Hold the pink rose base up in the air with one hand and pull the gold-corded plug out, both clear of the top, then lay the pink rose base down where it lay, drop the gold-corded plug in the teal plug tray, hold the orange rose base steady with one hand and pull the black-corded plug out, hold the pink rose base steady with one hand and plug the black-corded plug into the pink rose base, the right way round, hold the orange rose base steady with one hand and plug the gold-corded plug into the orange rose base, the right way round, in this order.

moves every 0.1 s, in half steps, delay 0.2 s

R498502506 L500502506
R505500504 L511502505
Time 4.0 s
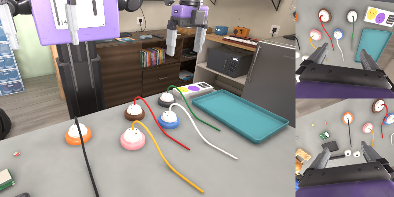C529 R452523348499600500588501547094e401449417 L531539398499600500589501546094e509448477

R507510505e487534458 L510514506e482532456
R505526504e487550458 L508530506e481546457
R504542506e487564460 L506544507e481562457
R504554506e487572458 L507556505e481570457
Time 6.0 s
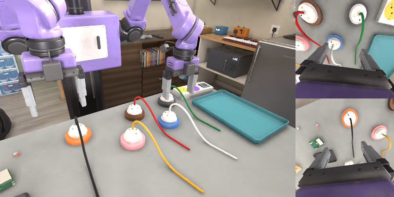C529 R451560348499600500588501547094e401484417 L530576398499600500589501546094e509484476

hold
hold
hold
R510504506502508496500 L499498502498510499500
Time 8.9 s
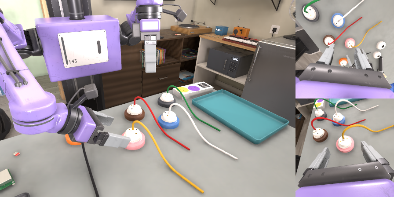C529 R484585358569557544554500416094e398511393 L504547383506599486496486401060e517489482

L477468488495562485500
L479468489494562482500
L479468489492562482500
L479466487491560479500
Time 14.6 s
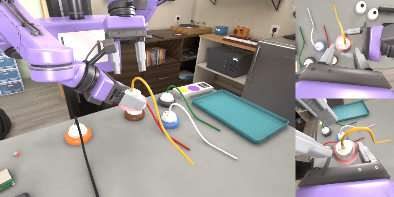C529 R494562365570558543552500415074e400501402 L491544368514593465407500463056e519495473

L511540494497502501500e472536436
L514556486
L515558485
L512554486
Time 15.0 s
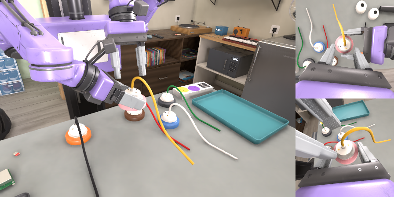C529 R494561365570558542552500415074e400501402 L491548367513592464407499464056e519496472

L511546489
L509530495
hold
hold
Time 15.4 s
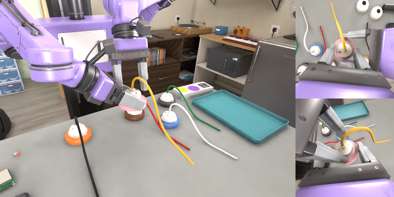C529 R494561365570558542552500415074e400501402 L493557363513592464407499464056e521500469

hold
L506500507498500499460
L507500505500500500460
L507502505500500500460
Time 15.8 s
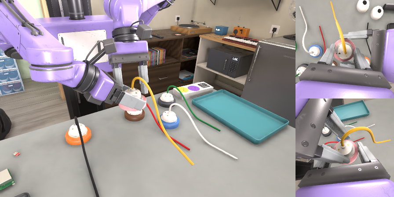C529 R494561365570558542552500415074e400501402 L493558363513592464407499464056e521500468

L507502505500500500490
R501500507 L507502505498500499490
R501500507 L507498505498500499490
R501502507 L507492505
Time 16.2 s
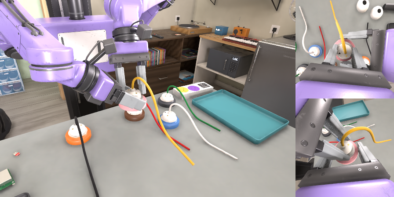C529 R494562365570558542552500414074e401501402 L493558363513592464407499464043e521500468

R501506507 L507486505
R501510507 L507480505
R500514506 L504476506
R500518506 L504470506
L506468507
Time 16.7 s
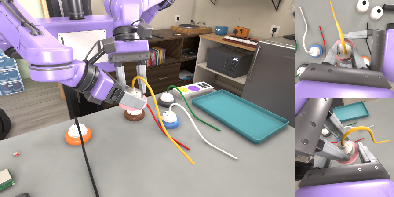C529 R494561365571557542552500414074e400501402 L493557363512592464407499464043e521500468

R503512508 L508478508
L508494508
hold
hold
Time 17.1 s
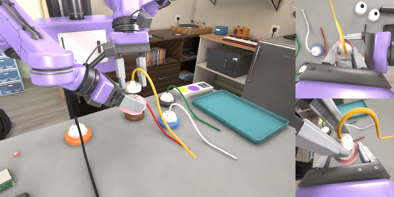C529 R494563365570558542552500415074e401502401 L493552363513592463407498464043e520499469

hold
hold
hold
L506504507
